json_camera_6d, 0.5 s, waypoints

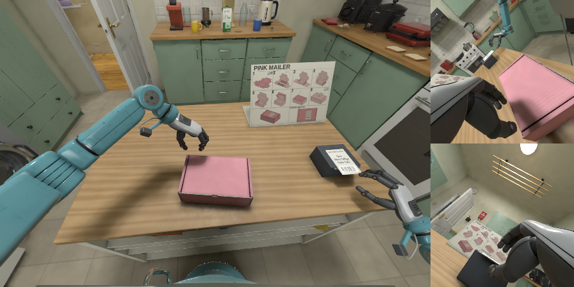R 500 131 533, -34 -29 89, -5 -94 -32, 38, tips 15 21 124, 21 73 125, 4 74 125. L -81 13 573, 0 66 75, -100 1 -1, 39, tips 15 -19 125, 21 -74 125, 4 -74 125. Base. Head 0 49. Camera 1376, 0 -66 -75
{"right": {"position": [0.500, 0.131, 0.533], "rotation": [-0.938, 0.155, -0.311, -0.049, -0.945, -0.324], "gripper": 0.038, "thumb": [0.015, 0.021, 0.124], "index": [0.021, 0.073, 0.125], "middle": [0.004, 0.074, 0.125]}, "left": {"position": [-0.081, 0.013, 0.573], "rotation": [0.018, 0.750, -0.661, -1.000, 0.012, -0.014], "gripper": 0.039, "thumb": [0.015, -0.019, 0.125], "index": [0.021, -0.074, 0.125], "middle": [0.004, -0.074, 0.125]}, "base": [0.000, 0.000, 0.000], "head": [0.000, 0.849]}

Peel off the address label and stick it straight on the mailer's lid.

{"right": {"position": [0.496, 0.109, 0.566], "rotation": [-0.940, 0.148, -0.306, -0.045, -0.946, -0.321], "gripper": 0.022, "thumb": [0.015, 0.028, 0.124], "index": [0.021, 0.065, 0.125], "middle": [0.004, 0.067, 0.125]}, "left": {"position": [-0.081, 0.013, 0.573], "rotation": [0.018, 0.750, -0.661, -1.000, 0.012, -0.014], "gripper": 0.039, "thumb": [0.015, -0.019, 0.125], "index": [0.021, -0.074, 0.125], "middle": [0.004, -0.074, 0.125]}, "base": [0.000, 0.000, 0.000], "head": [0.000, 0.849]}
